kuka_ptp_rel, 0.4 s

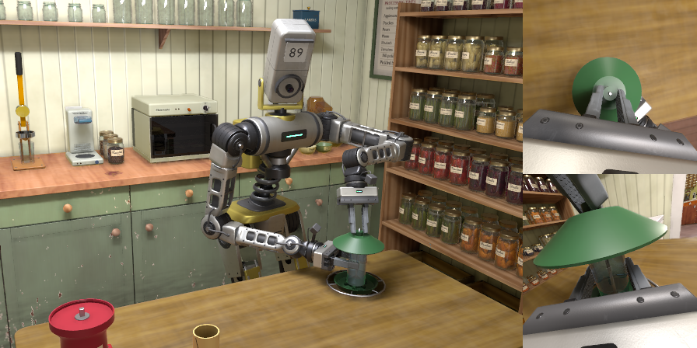R joints -13 5 -20 104 -33 0 -147, 468 -71 80, 94 34 0, 34 -94 0, 53. L joints 83 13 -87 98 -116 76 52, 461 -70 178, 35 -25 -90, -58 -81 0, 24. Torso joints 437. Base. Camera 1348 -1230 717, -73 64 -26, 66 75 2

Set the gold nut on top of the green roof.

R: GRIP(46.6)
L: PTP_REL {A1 -0.44, A2 -0.02, A3 -0.32, A4 -0.10, A5 -0.50, A6 -0.36, A7 0.07}
L: GRIP(13.8)
